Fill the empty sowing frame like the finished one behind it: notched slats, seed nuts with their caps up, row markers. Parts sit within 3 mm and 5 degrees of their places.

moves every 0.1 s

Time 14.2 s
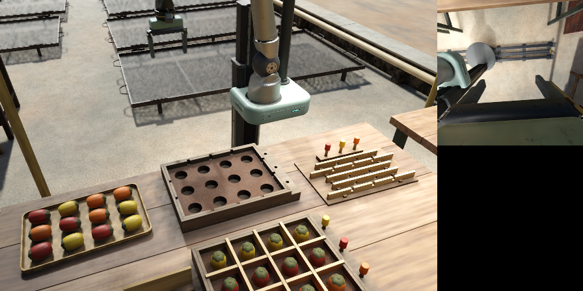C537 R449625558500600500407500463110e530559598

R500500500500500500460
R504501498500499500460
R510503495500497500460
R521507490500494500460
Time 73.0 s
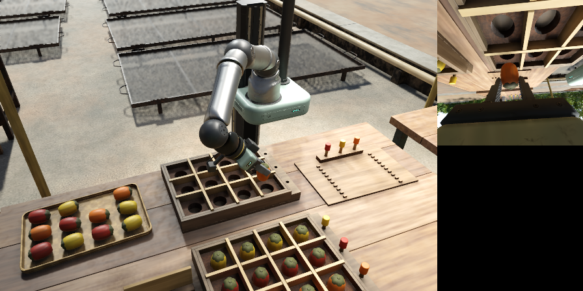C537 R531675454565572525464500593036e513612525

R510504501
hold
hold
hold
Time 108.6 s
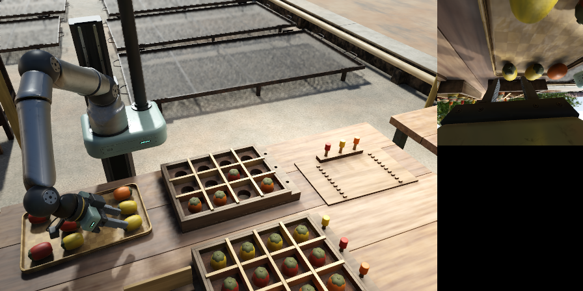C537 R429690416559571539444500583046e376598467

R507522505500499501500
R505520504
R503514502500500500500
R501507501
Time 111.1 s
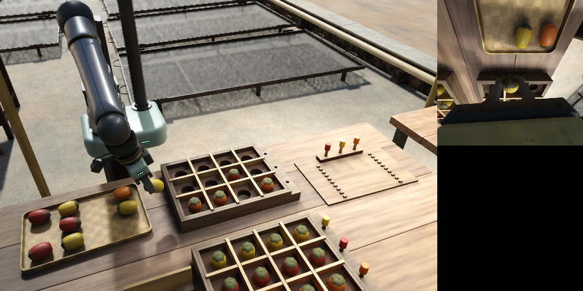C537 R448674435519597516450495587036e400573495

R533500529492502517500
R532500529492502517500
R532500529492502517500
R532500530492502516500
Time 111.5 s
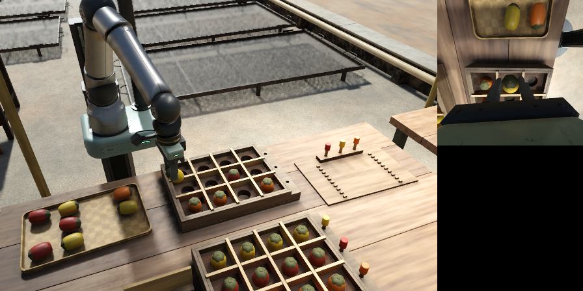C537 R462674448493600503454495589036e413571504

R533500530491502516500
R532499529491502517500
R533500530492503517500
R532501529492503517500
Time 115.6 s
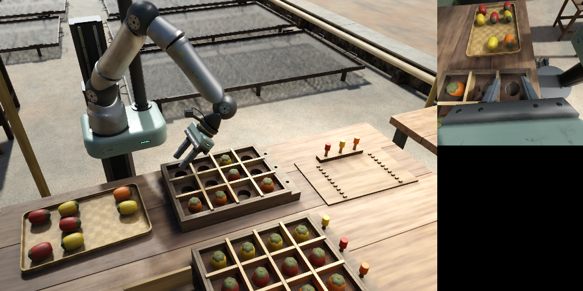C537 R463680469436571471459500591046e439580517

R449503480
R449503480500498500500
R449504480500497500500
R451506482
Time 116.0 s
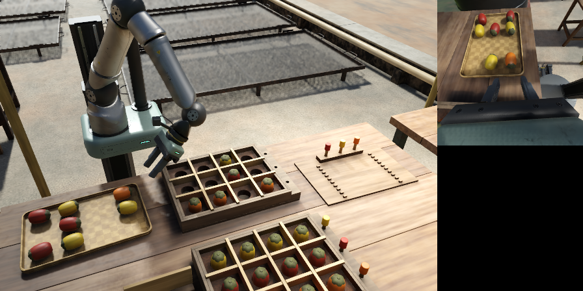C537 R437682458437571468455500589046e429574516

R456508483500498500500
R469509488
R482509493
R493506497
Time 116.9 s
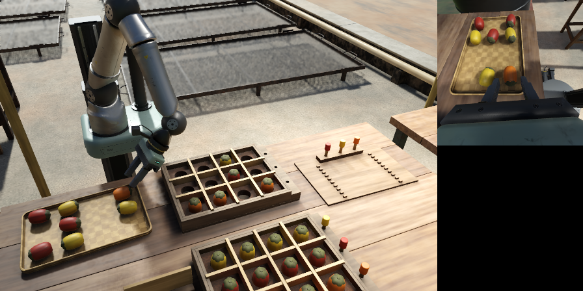C537 R425687453438571467453500588046e426573513

R493520496
R492523496
R494520497
R497514498
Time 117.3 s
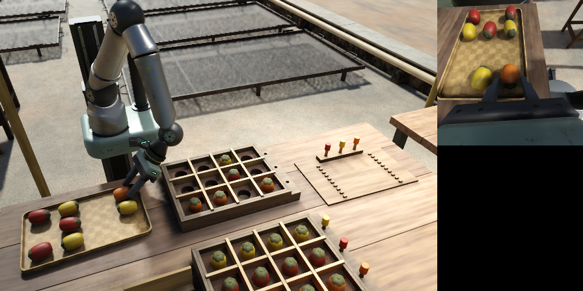C537 R422696452437571467454500589046e430577508

R499507499
hold
hold
R500499500500500500485
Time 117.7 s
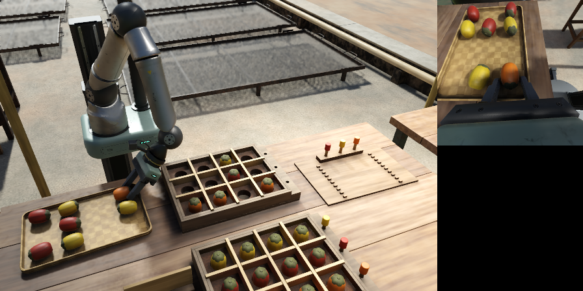C537 R422698451437571467453500588046e431578507

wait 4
R500500500500500500494
hold
hold
R500493500
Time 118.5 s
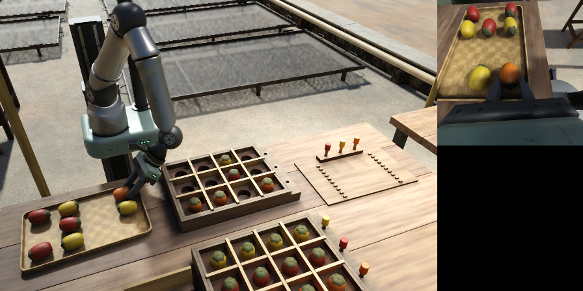C537 R422698451437571467453500588036e431578507

R500484500501500498500
R502473500503501493500
R506465500505501488500
R513462499507501485500
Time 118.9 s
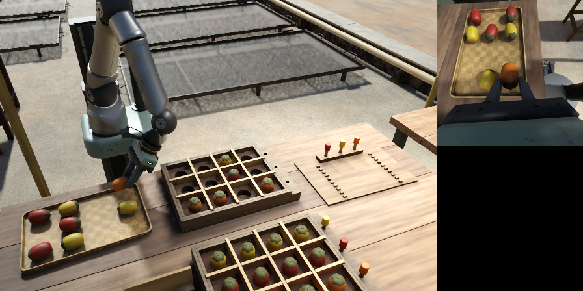C537 R423687451445578471454501589036e420570512

R521464498507501483500
R530471498508501483500
R536478498508501483500
R541486497507501483500
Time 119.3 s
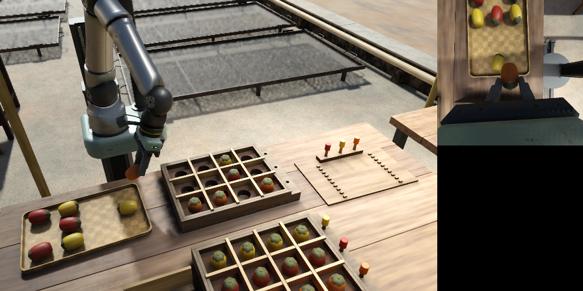C537 R437673451469594483456502590036e409565517

R543493497507502483500
R544497497508502482500
R544500496508501482500
R544500497507501482500
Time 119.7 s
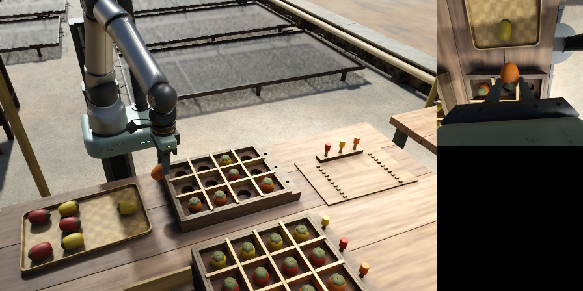C537 R457672450495600495458502591036e410567513

R544501497507501483500
R543501497507501483500
R544501497507501482500
R544501497507501482500
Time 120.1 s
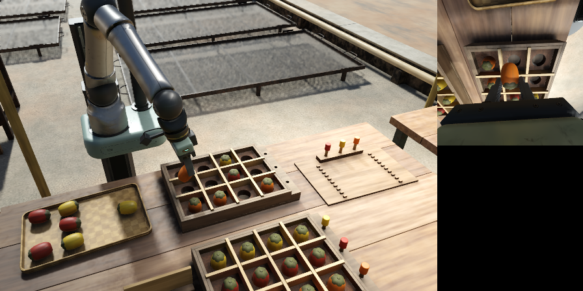C537 R476672449520598506460502592036e411570505

R543501497508501482500
R544501497508501483500e500514474
R544501497508502483500
R544502497507502482500
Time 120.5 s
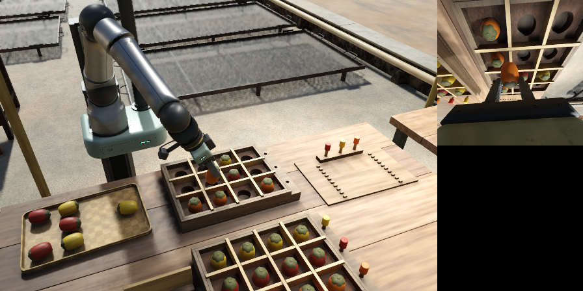C537 R496672448545588517462501593036e412576495

R543503497507501482500
R542505498507501483500
R539508498507501485500
R528510499505501490500
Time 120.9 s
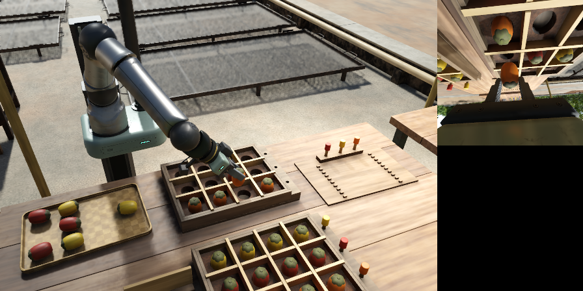C537 R513674447564573525464500593036e414586483

R516511500502501495500
R507507501
hold
R500501500
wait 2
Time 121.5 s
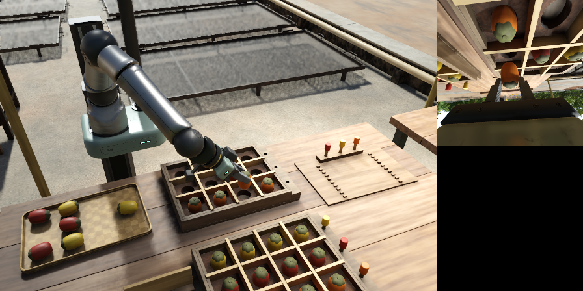C537 R516676447566571525465500593036e415589480

hold
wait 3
R499508501
R500516501
R500524500500500501500
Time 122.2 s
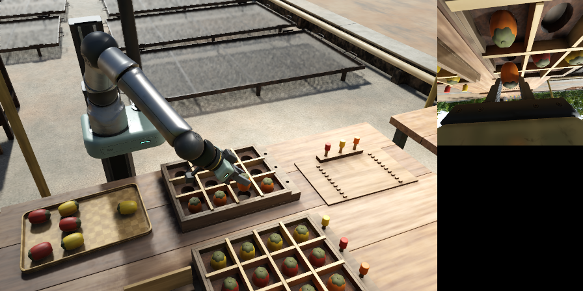C537 R516680447566571525464500593036e415591479

R500527500
R500523500
R500515500
R500508500
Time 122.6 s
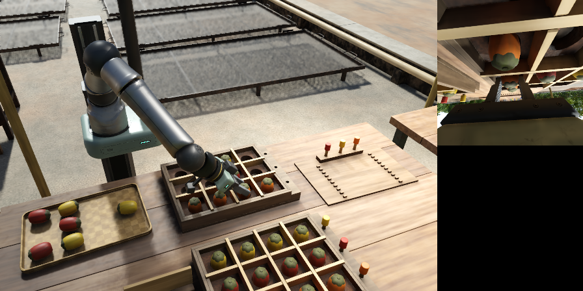C537 R516689447565572525464500593036e417595475

R500504500500500500510
R500501500500500500507
hold
hold
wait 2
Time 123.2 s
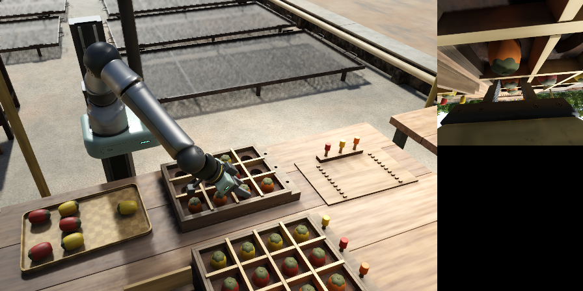C537 R516690447565572525464500593043e417596475

R500493500
R498485499
R491476497
R481472493
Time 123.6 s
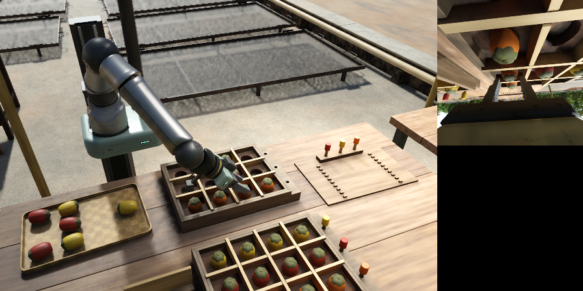C537 R514684447565572525464500593043e416592477

R467480488500499500500
R456492484500498500503
R451500482500498500500
R450502483500498500500
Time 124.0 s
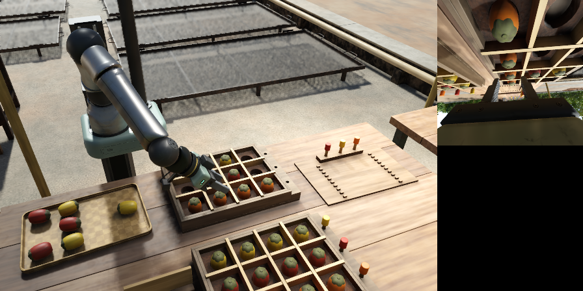C537 R497679440565572526463500593046e405587478

R450503483e471499494
R450503482501498500500e472501494
R450504482
R451504482500498500500
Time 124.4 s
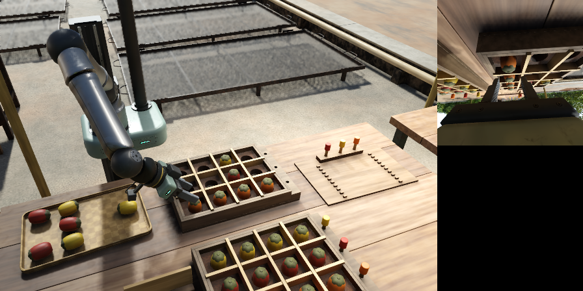C537 R478680433564571528461500592046e393587476

R450504482
R450504482500499500500
R450504482500498500500
R451504482
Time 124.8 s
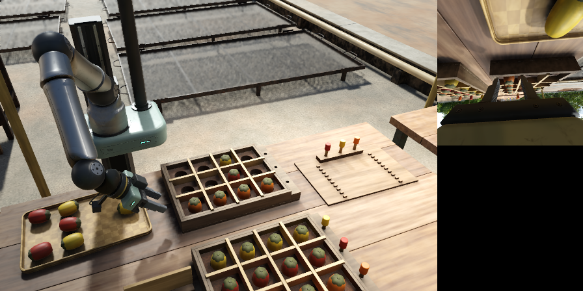C537 R453682423564571529458500591046e384589474

R451504482500499500500
R451503483501498500500
R450503483
R450504482500499500500
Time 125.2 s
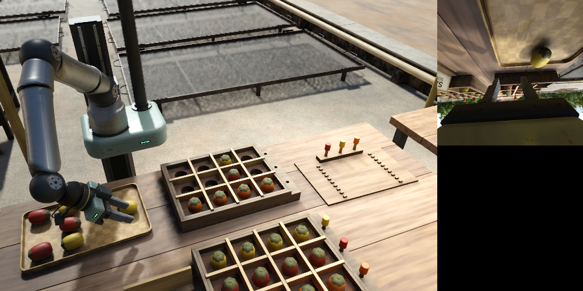C537 R434683416563571531456500590046e376593471

R451504482500498500500
R451504482500498500500e478517491
R450504482
R450503483500499500500
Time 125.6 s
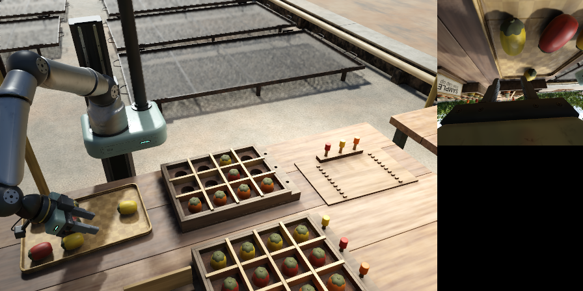C537 R409685407563571532454500589046e366600467

R454504483500498500500
R458504485
R468503489
R480501493
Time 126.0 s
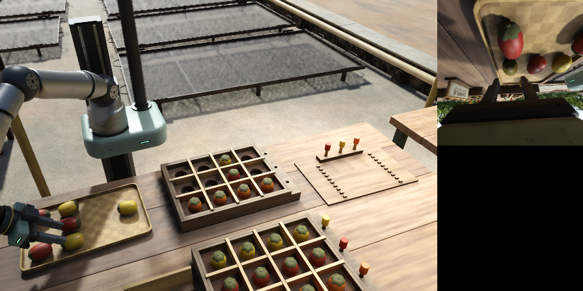C537 R393686401562571533453500588046e360608463

R492500496
R498501499
hold
hold
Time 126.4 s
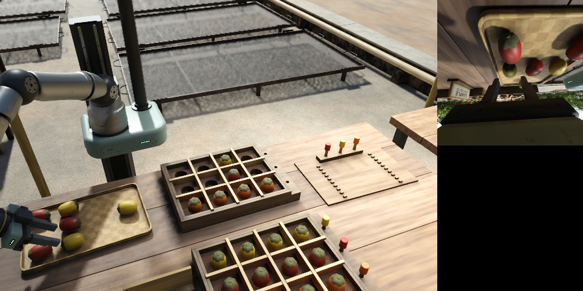C537 R389686399562571533453500588046e359610463

R503505501
R506512503
R508520504500499500500
R508523504
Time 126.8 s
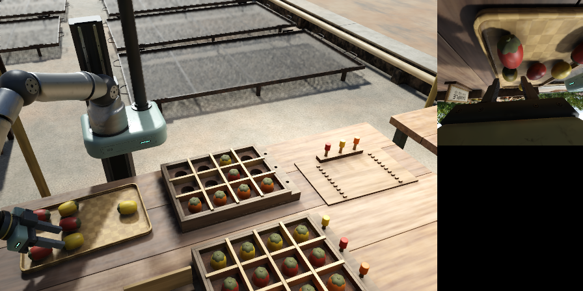C537 R391691400562571534452500588046e360611462

R507520503
R504514502
R501507501
R500502500
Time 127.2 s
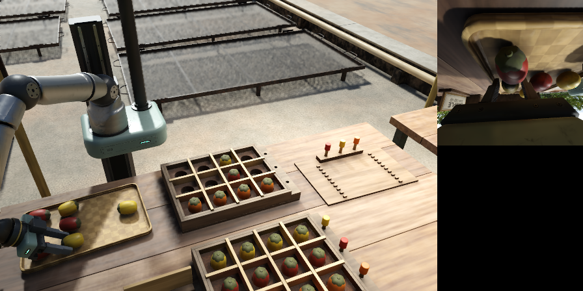C537 R393698402562571534452500588046e360613461

hold
R500500500500500500485
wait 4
R500500500500500500494
hold
hold
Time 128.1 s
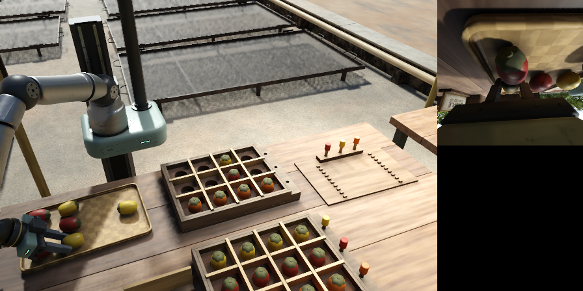C537 R393698401562571534452500588036e360613461

R500493500
R500484500500500502500
R502472502497501507500
R506465505495501512500
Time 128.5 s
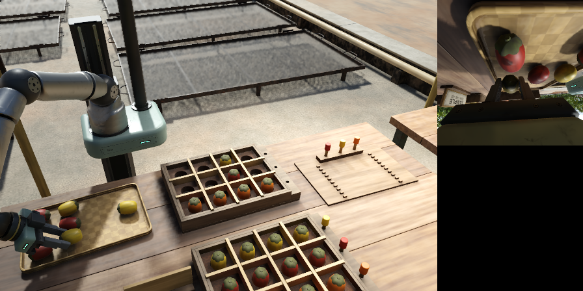C537 R393693402560573533452499588036e362607464

R513462512493501516500
R518466517493501517500
R524473523493501517500
R528482526493501517500
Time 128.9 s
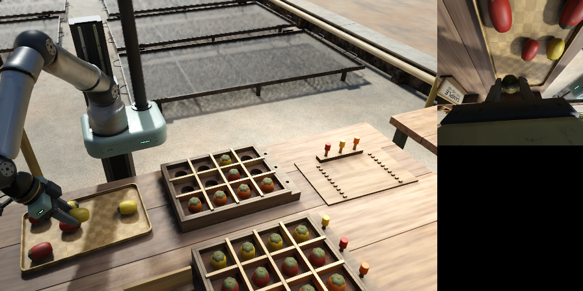C537 R399678408542588523454498589036e375585478

R531489529492501518500e531466537
R532494530492501518500
R533498531493501517500
R533500531493501517500
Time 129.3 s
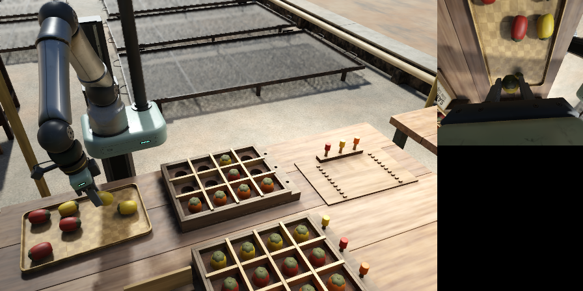C537 R415674422514598510457497590036e388572494

R532500530493501517500
R532499530493501517500
R532499530492501517500
R533500530492501517500
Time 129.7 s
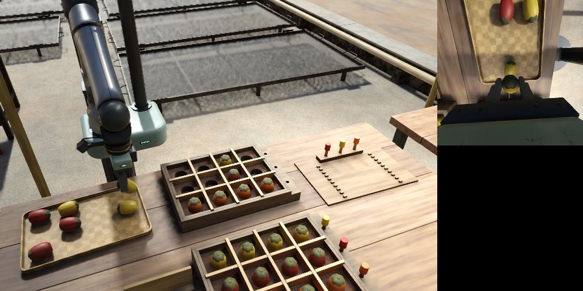C537 R429674436489599498459497591036e400567506

R533500531493502518500
R532500530493502518500
R532500531492502517500
R533500531492502517500
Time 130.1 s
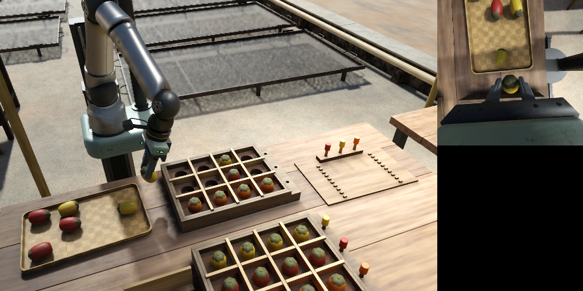C537 R443674450463592486461498592036e412568511

R533501530493501517500
R533501530493501517500
R531502529493502516500e537518500
R528503527494501515500e535519500
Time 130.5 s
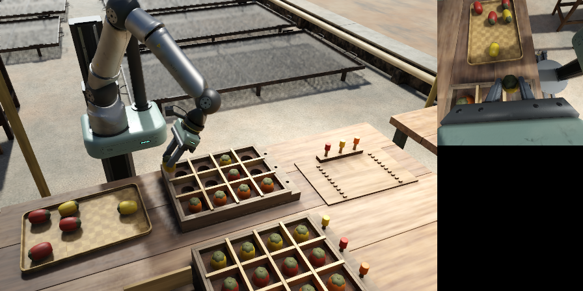C537 R457674463441578478464499593036e428575513

R520505520496501510500
R513506513498500504500
R506504505
hold
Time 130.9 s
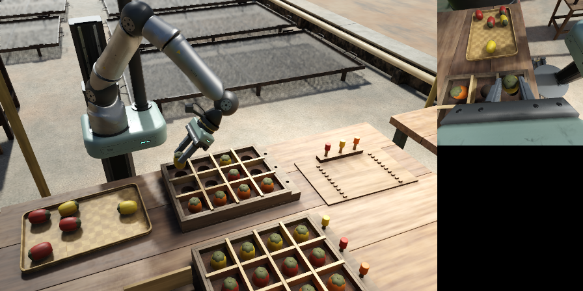C537 R463676469434571474464500593036e436579513

hold
hold
R499508500
R499516500
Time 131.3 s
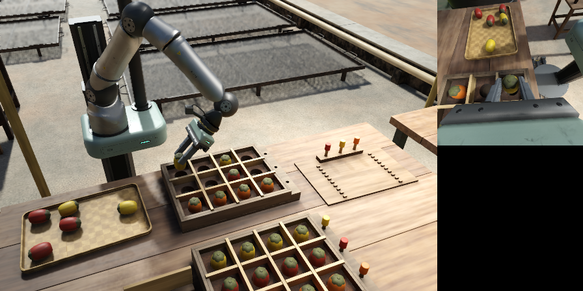C537 R463679469434571475464500593036e437580513

R499524500
R499528500
R500524500
R500516500
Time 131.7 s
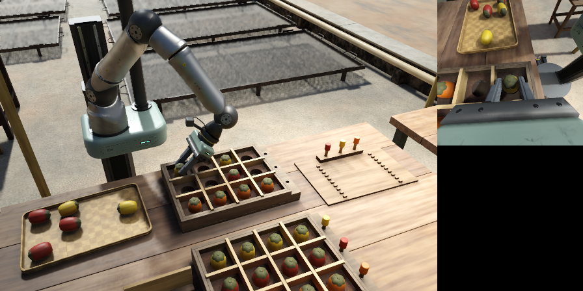C537 R463689469434571475464500593036e441584511

R500508500
R500504500501501500510
R500501500501501500507
R500500500500500500500
